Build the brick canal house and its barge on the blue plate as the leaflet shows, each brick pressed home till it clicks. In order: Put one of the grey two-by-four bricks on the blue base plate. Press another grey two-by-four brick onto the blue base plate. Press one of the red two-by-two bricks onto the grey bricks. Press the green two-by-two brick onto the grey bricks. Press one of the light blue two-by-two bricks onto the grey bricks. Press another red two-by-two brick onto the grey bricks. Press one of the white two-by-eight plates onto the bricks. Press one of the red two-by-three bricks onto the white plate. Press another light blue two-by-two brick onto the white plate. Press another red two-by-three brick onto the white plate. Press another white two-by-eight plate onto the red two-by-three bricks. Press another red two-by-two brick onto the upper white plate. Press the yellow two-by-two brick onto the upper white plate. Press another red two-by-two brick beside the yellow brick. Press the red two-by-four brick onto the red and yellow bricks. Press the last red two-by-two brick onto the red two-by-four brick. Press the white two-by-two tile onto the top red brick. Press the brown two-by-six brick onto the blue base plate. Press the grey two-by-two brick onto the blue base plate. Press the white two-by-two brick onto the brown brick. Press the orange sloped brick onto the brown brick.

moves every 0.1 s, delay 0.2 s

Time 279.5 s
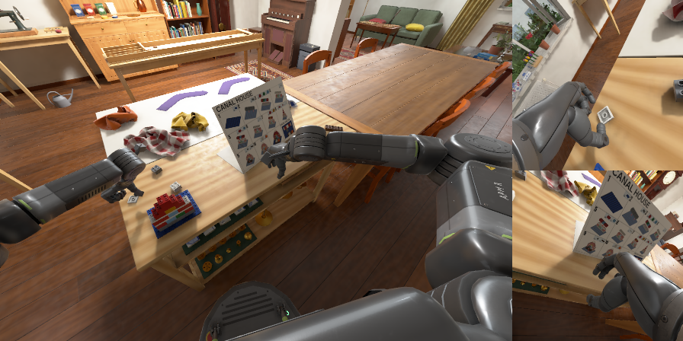C549 R521611353500600500461500592041t515518624i524575626m506575625r490540566l479539560e608558311 L384638342500600499600500501028t516483607i516424608m506456574r490460566l478461560e384570270 E487546

hold
hold
L501498499
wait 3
L500505499500496500500
L500511499500492500500
L501514499500492500500
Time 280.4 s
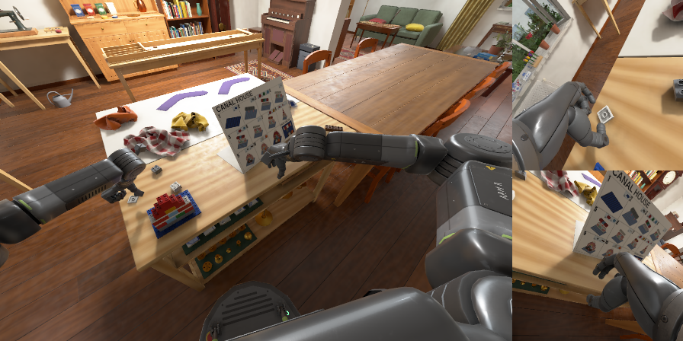C549 R521611353500600500461500592041t515518624i524575626m506575625r490540566l479539560e608558311 L384639342500600499600500503028t516483607i516424608m506456574r490460566l478461560e385571270 E487546

L501512499501495500500
L500510499501497500500
L500507499500499500500
L500504499
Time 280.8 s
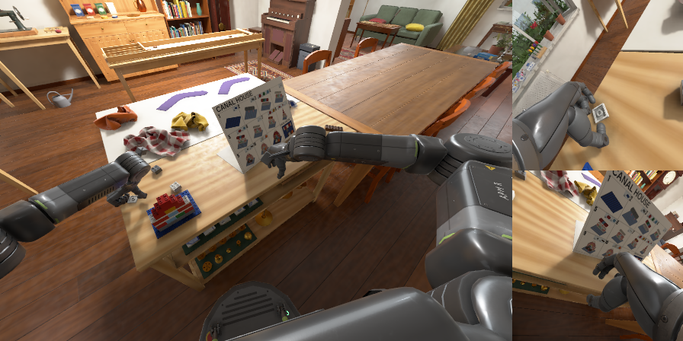C549 R521612353500600500461500592041t515518624i524575626m506575625r490540566l479539560e608558311 L385645342501600500599499512028t516483607i516424608m506456574r490460566l478461560e387574272 E487546

L500503499
hold
L501501499i500499500
hold
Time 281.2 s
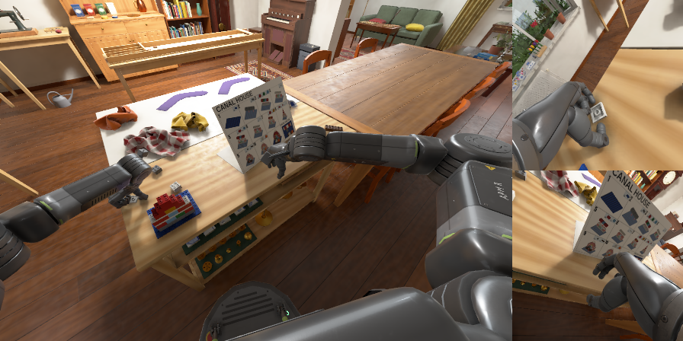C549 R521612353500600500461500592041t515518624i524575626m506575625r490540566l479539560e608558311 L384646342500600500599500512028t516483607i516424607m506456574r490460566l478461560e387575272 E487546

hold
Lt501495500i501504501
hold
Li500505501
Lt500498500i500505501
Li500505501
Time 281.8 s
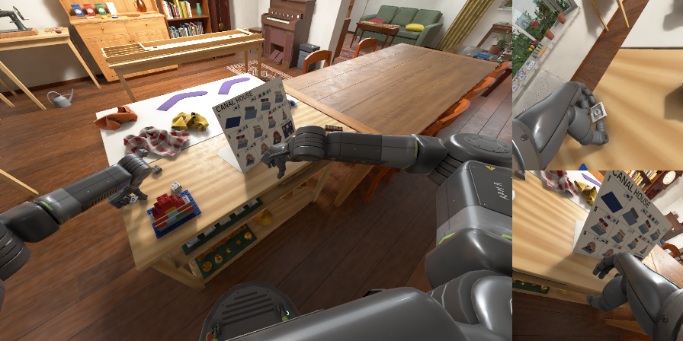C549 R521612353500600500461500592041t515518624i524575626m506575625r490540566l479539560e608558311 L384646342500600500599500512022t517478607i517427607m506456574r490460566l478461560e388575273 E487546

Lt500499500i501505500
L501501499t500504500i501505500
Li501505500
Lt500499500i500501500
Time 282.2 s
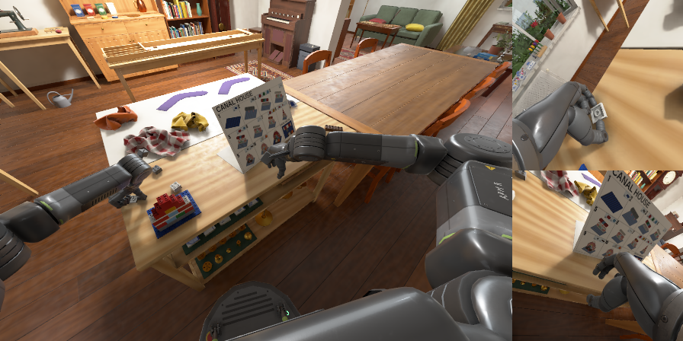C549 R521612353500600500461500592041t515518624i524575626m506575625r490540566l479539560e608558311 L384646342500600500599500512018t517478607i518433607m506456574r490460566l478461560e388575272 E487546

Lt500494499i500501499m500500498r500500498l501500498
Li500501499m500500497r500500497
Li500503499m500500497r500500497l501500497
Lm500500497r500500497
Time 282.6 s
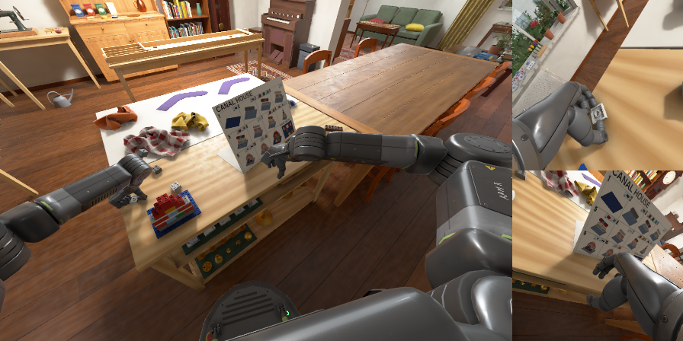C549 R521612353500600500461500592041t515518624i524575626m506575625r490540566l479539560e608558311 L385646342500600500599500511017t517476606i518434607m506456572r490460565l479461558e388575272 E487546

Lm500500497r500500497l500500497
Lm500500497r500500497
Ri500502500
Rt500493501i498509501m499491497 Lm500500497r500499498l500499498
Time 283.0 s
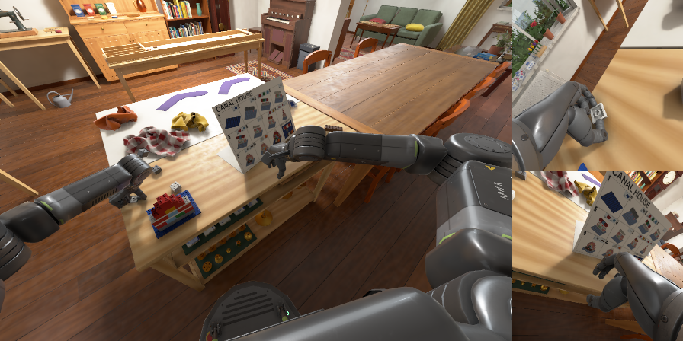C549 R521612353500600500461500592041t515518624i524575626m506575625r490540566l479539560e608558311 L385646342500600500599500511016t517476606i517433607m506456568r490460561l479461555e388575273 E487546

Rt500482501i495520501m499478480
Rt500474499i493523499m500471461
Rt500477498i494520497m501480456 Lm500499498r499499498l500499499
Ri496511497m501493473
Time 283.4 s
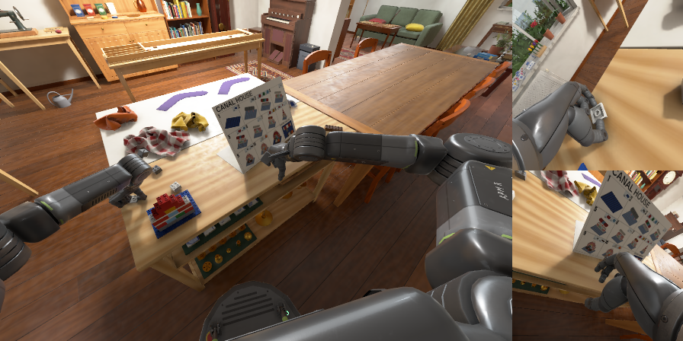C549 R521612353500600500461500592056t515502626i519594627m505551603r490540566l479539560e608558311 L385646342500600500599500511016t517476606i517433607m506456566r491459559l479460553e388575272 E487546

hold
Rm500500497
hold
hold
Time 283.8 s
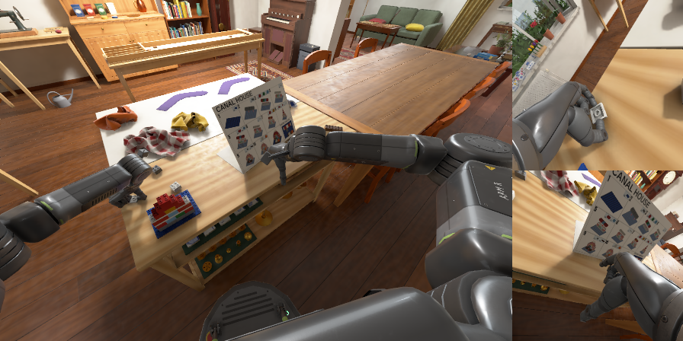C549 R521612353500600500461500592071t515488623i515605624m506544576r490540566l479539560e608558311 L385646342500600500599500511017t517476606i517433607m506455564r490459558l478459553e388575272 E487546

Rt500509502i499489502 L500497499
Rt500515501i499484500 L500494499
Rt500515499i500484496 L500491499
Rt500511494i500488489 L500490499
Rt500510487i501488484 L500489499e498492500
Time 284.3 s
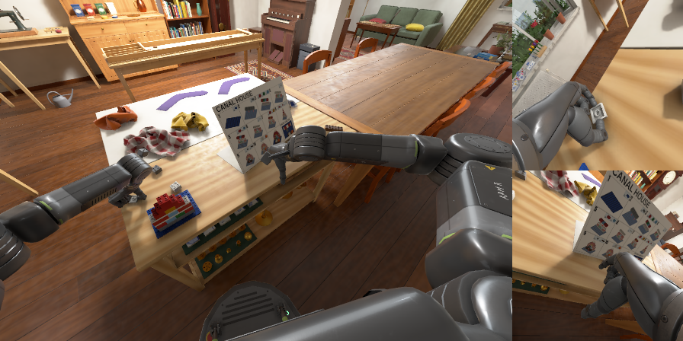C549 R521612353500600500461500592049t515502624i515589623m506544575r490540566l479539560e608558311 L385645342501600500599500511017t517475607i517433607m506455564r490459558l478459553e387574272 E487546

Rt501510485i501495491 L500488499
Rt500505491i501497494 L500484499
Rt500502497i500501500 L500480500500500499500
Rt500505500i501495499m500500498r500500499l500500499 L501472501501499495500
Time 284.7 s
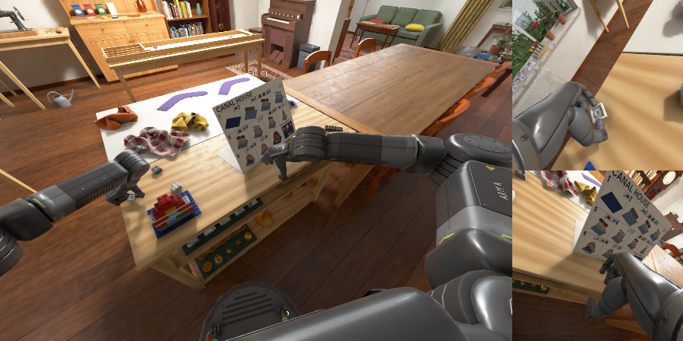C549 R521612353500600500461500592032t516514610i516579610m506544575r490540566l479539560e608558311 L385641342500600500599500511017t517475607i517433607m506455564r490459558l478459553e386572272 E487546

Rt500502498i500499499m500500499r499500500l501500500 L502466501501499491500
Rt500504500i500496499r500500499l500500499 L503463502501498487500
R499499499t501500498i500501499m500500501r500500501l500500501 L504463503501498483500
R495498500499501503500 L506466504502498481500e494487497
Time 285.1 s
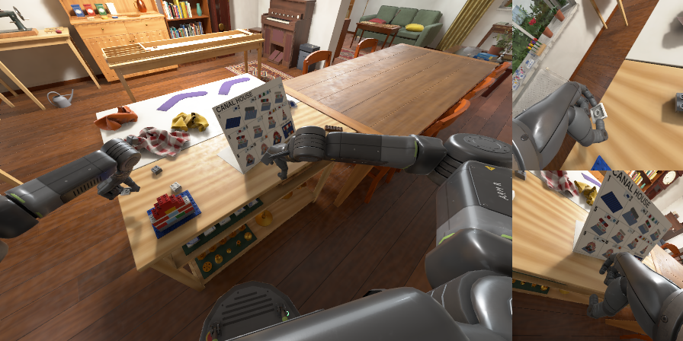C549 R521612353500600500461500592028t515517608i516576608m506544574r490540566l479539559e608558311 L386629343509600501599491512017t517475607i517433607m506455564r490459558l478459553e383567270 E487546

R490497501498501506500 L508471505502498481500e496488498
R484495502496502509500 L510474506502498482500
R478494502495503512500r500500499 L512476507502498481500
R473495503494504514500 L513481507501498481500
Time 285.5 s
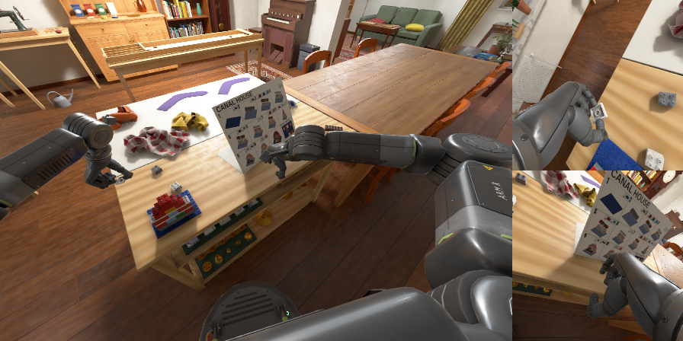C549 R518611354494600498462500593028t516517607i516577608m506544574r490540567l478539560e607559312 L389615345536593504592464515017t517475607i517433607m506455564r490459558l478459553e381562269 E487546

R469495504493504516500 L514484508501498482500
R468494505493504517500 L516487509502498482500
R467495505493504517500 L518489509502498481500
R467496505494504517500 L518492509502498482500
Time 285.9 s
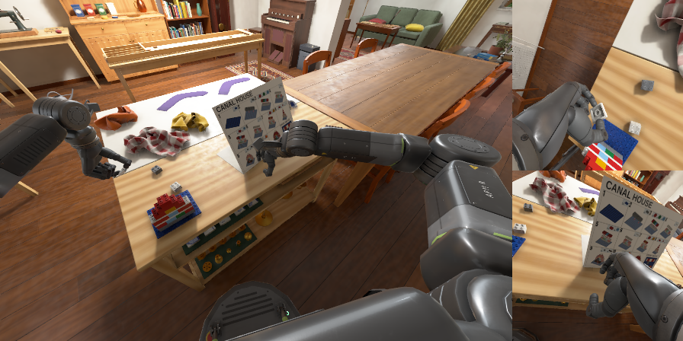C549 R505609355473596490467501595028t516517607i516577608m506544574r490540566l478539560e602562315 L396607349559580507579440517017t517475607i517433607m506455564r490459558l478459553e383561271 E487546

R466497505493504517500 L519493510502498482500
R466497506493504517500 L520495510502498481500
R465498506493504517500 L521498510502498481500t498498499r500499500
R464499506494504516500 L521500510502498482500
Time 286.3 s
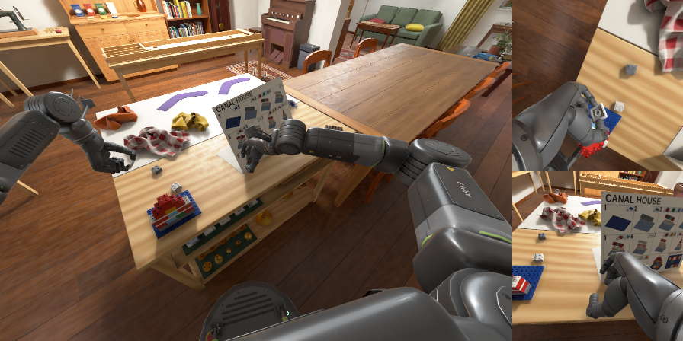C549 R488607358447583482473504596028t516517607i516577608m506544574r490540566l478539560e595568318 L406603354581558511556419517017t517475607i517433607m506455564r490459558l478459553e385564274 E487546

R463499506494504516500 L522501509502498482500
R463499507493504517500 L522502509502498482500
R462500507493504517500 L523504509501497481500
R461501507493505517500 L523504509502497481500
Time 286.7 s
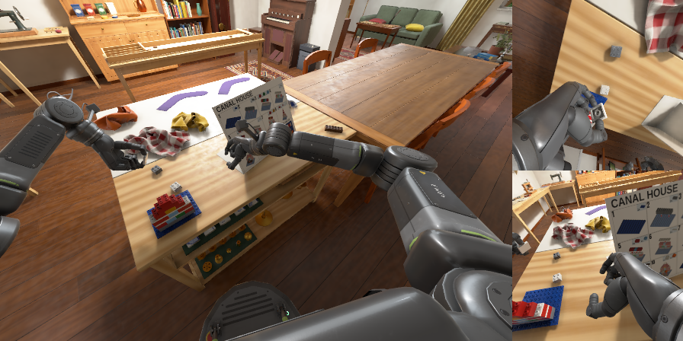C549 R473607360431569478476507597028t516517607i516577608m506544574r490540566l478539560e586576320 L414603358592537515535408516016t515475607i517433608m506455564r490458558l478459553e389569276 E487546

R461502507494505517500 L523505508502498482500e510513506
R462502507494504516500 L523506508502498482500
R465502507494504515500 L523506507502498482500
R469501507495503513500 L522507506502498482500
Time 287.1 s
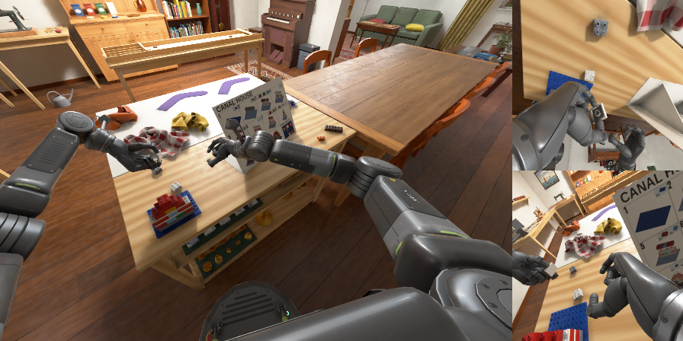C549 R456606364415547477480512597028t516517607i516577608m506544574r490540566l478539560e573586320 L424604362598511518508401515016t515475607i517433608m506455564r490458558l478459553e394575279 E487546

R475502505496503510500 L520506505502498483500
R482501503497502508500 L517505504501498485500
R488501502498502505500 L515504503501499488500
L511502501501499492500
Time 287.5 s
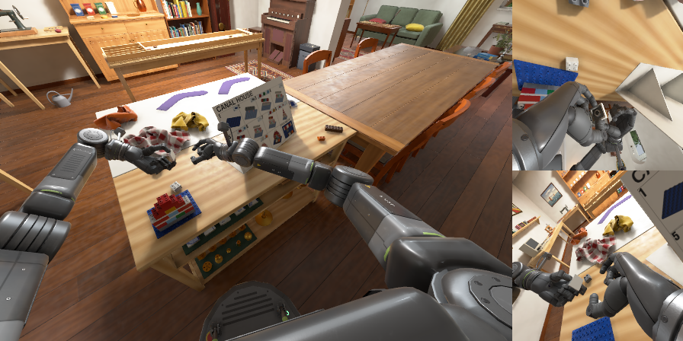C549 R443607367407530477481516597028t516517607i516577608m506544574r490540566l478539560e562591318 L433606365597485521482402512016t515475607i517433608m506455564r490458558l478459553e400582280 E487546

L508501500501499495500
hold
R501499499500500501500 L503499499500500499500
L501499499
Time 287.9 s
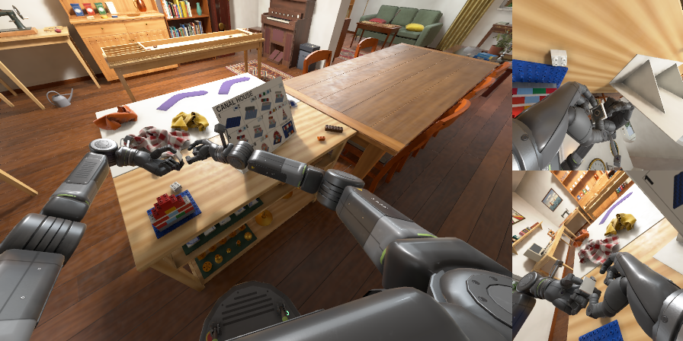C549 R441607367406527478482516597028t516517607i516577608m506544574r490540566l478539560e560592318 L436607366594474522471405511016t515475607i517433608m506455564r490458558l478459553e402584281 E487546

R501499499500500500500
hold
hold
R501499499
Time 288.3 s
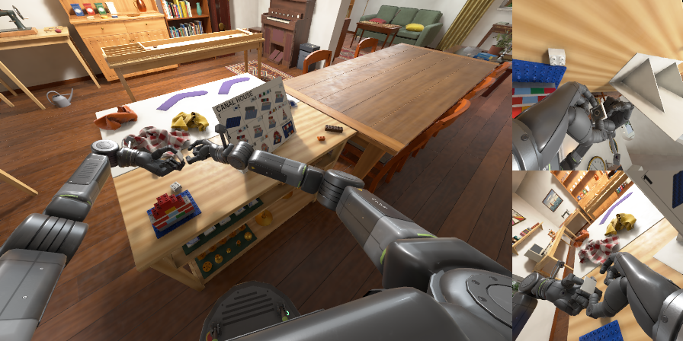C549 R441607368406526478482516597028t516517607i516577608m506544574r490540566l478539560e560592318 L436607366594473522470405511016t515475607i517433608m506455564r490458558l478459553e403584281 E487546

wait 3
R496499498502499500500
R491500496504499500500
R488501495505499501500
R488501496
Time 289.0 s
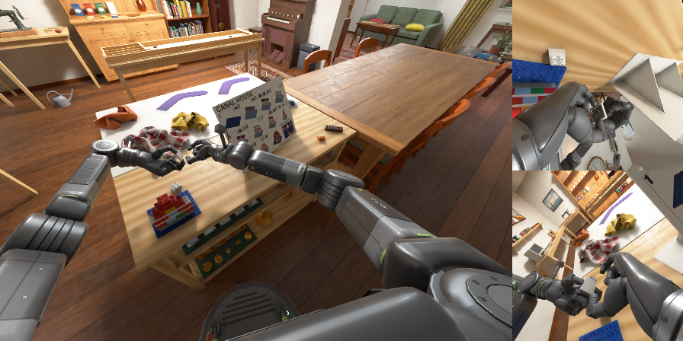C549 R439607367406527478481515597028t516517607i516577608m506544574r490540566l478539560e558593318 L436607366594474522471405511016t515475607i517433608m506455564r490458558l478459553e402584281 E487546

R490501497502500500500
R492500497
R496501498
R498499499
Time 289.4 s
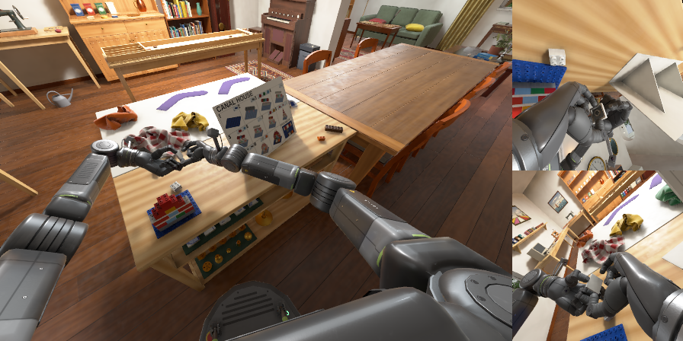C549 R434608366406527478481510598028t516517607i516577608m506544574r490540566l478539560e554594317 L436607366594474522471405511016t515475607i517433608m506455564r490458558l478459553e403584281 E487546

R500499499
hold
hold
R501498499t500506499i500495500 Lt501498499i501505498
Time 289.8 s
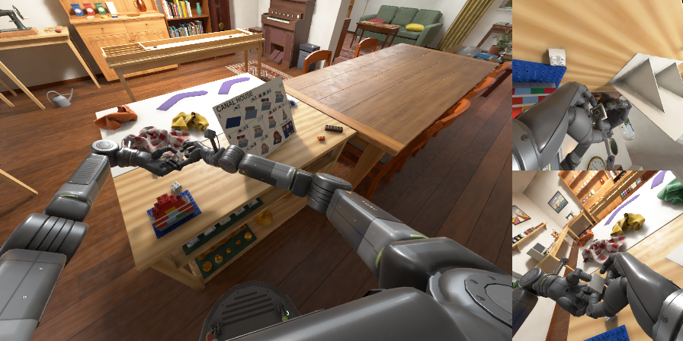C549 R433609366406527478481510598028t516517607i516577608m506544574r490540566l478539560e553595316 L436607366594474522471405511016t515475607i517433608m506455564r490458558l478459553e403584281 E487546

hold
Ri500495500
Ri501495500
Ri501495500
Ri501495500
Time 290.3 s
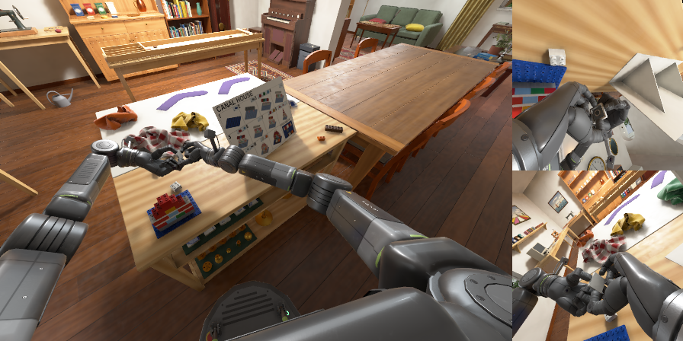C549 R433609366406527478481510598019t516523606i517570608m506544574r490540566l478539560e553595316 L436607366594474522471405511016t517475607i517433608m506455564r490458558l478459553e403584281 E487546

Rt501503501i499500500
Rt501504500
Rt500501500i500499499
Ri501495498m500500499l500500499
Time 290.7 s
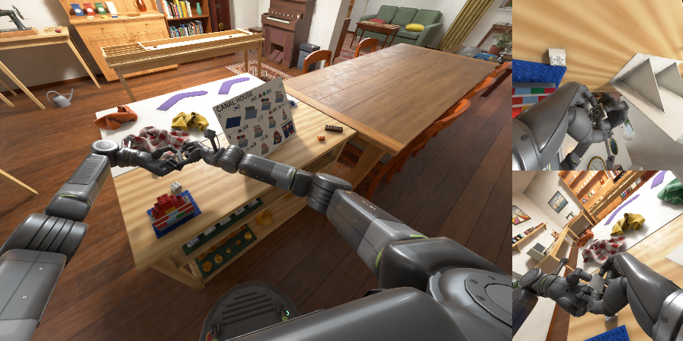C549 R433609366406527478481510598017t517524607i517568608m506544574r490540566l478539560e553594317 L436607366594474522471405511016t517475607i517433608m506455564r490458558l478459553e402584281 E487546

Rt500502499i501494498m500500497r500500497l501500497
hold
Rt500504499m500500497r500500497l501500497
Rm500500497r500500497l501500497
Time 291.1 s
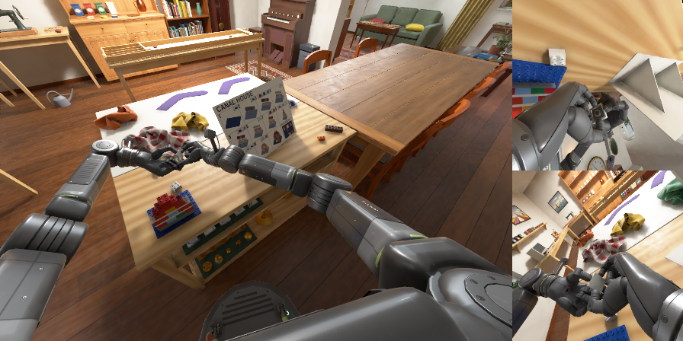C549 R433609366406527479481510598016t517524606i517567607m506544572r490540564l479539558e553594317 L436607366594474522471405511016t517475607i517433608m506455564r490458558l478459553e402584281 E487546

Rm500500497
Rm500500497r500500497l500500498
Rm500500497l500501498
Lt499499499i500502499
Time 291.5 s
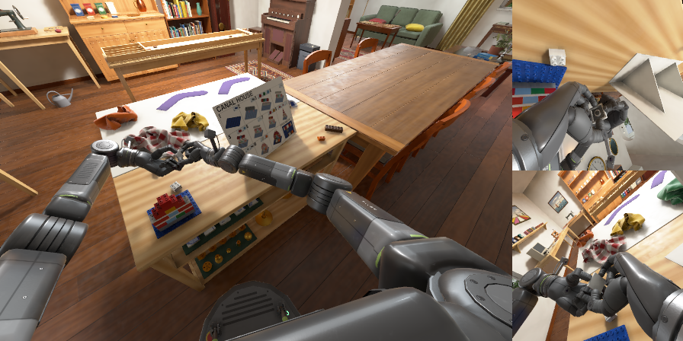C549 R433609366406527478481510598015t517525607i517567607m506544569r490540561l479539555e553594317 L436607366594474522471405511016t517475607i517433608m506455564r490458558l478459553e403584281 E487546

Rt500503498m500500497r500501499 Lt499500500i500501500
Rm500501498r500501499l500501499 Lt500501500i500499500
Lt500502500i500498500
Lt500503500i500497500
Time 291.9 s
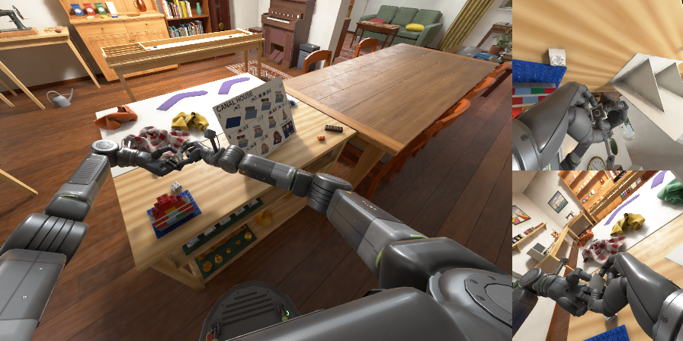C549 R433609366406527478481510598015t517525607i517567607m506544565r490541559l479541553e553594317 L436607366594474522471405511018t516476607i517432608m506455564r490458558l478459553e403584281 E487546

Ri500496500r499501499 Lt500503500i500497500
Lt499506500i499493500m500501504r500501502l500501502
Lm500501507r500503503l500501504
Lt500503500m500501507r500503504
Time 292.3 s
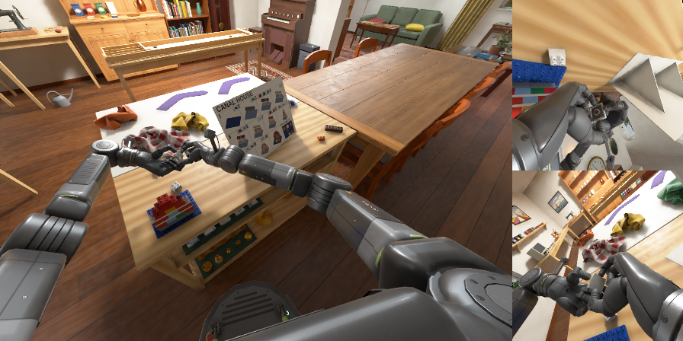C549 R433609366406527478481510598015t517526607i517567608m506545564r490541558l478541553e553595316 L436607366594474522471405511024t516480607i517428608m506456565r490458558l478459553e403584281 E487546

Lm500500505r500502503l500500503
Lm500500503r500500502
Lm500500502r500500502l500500502
hold
